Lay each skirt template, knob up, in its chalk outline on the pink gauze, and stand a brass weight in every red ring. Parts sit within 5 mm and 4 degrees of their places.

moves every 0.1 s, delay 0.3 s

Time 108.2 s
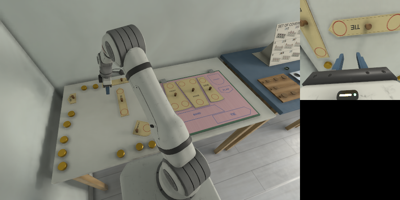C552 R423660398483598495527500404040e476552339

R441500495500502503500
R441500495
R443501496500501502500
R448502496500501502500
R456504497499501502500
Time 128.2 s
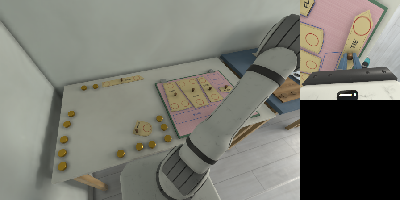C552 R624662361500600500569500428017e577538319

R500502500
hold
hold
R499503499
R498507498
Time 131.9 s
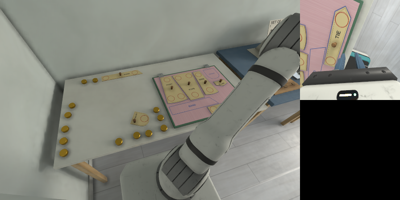C551 R624657360500600500567500426030e575535317

R477512498498503502500
R460510497497505503500
R449503496496507504500
R441500495496508505500
R440499495496508506500
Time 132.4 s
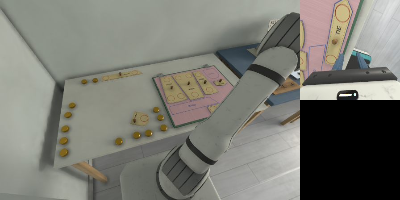C552 R616661359497600498565500424040e572534318

R441500496496508507500
R441499495496508507500
R440500495496508507500
R440499495496508506500
R440499496496508507500
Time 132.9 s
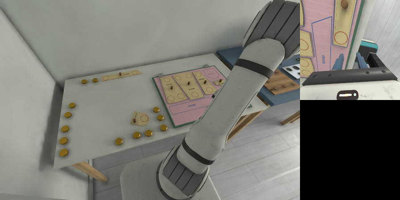C552 R586661357487599492553500415040e561529319

R441499496497508507500
R441500496497508507500
R441500495497508507500
R440499496498508507500
R440499496498508507500
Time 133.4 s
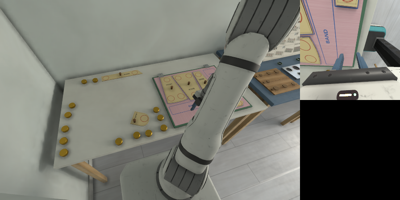C552 R556661355476596489541500409040e549525320

R440499495498508507500
R441500495498508508500
R441500496498508508500
R441499496498508508500
R440499496499508507500
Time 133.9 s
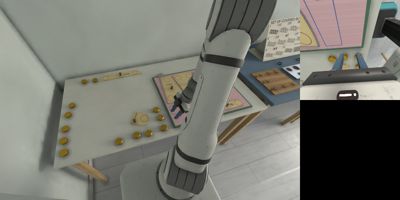C552 R526661352464593489528500404040e538523321

R440499496499508507500
R440500496499508508500
R442500496499508508500
R448501497500507507500
R455502498500506506500
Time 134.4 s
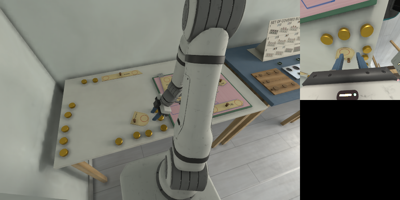C552 R497661350452587492515499401040e525523323

R467503498500505505500
R477504499500504504500
R487503500
R493501500
hold
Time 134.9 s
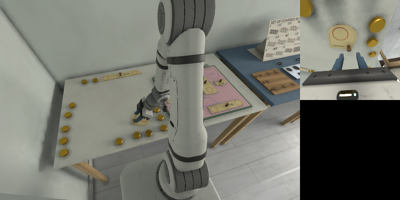C552 R477662348444583497505500400040e514525325

hold
R500500501
hold
hold
R499508501
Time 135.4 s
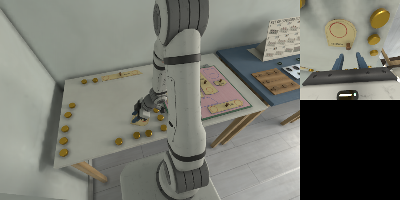C552 R475663348443582497505500400040e513526326

R498515501
R498520502
R498518501500500500488
R499514500
R500508500
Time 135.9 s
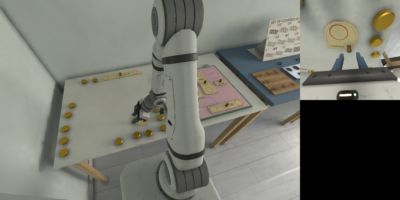C552 R474668349443582497505500400040e512529331

R500503500
hold
R500500500
R500500501500500500486
hold
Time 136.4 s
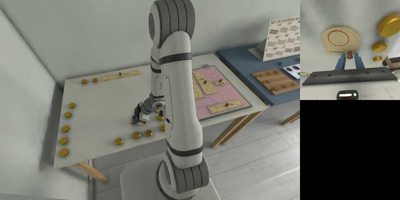C552 R474672349443582497505500400028e511533335

R500500500
hold
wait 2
R500494500
R500488500
R500479500
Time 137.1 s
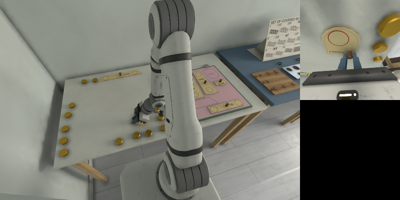C552 R474672349443582497505500400017e511533335

R501474501
R507475506500502500500
R515481512500504500500
R525487522500506500500
R534491529500507500500
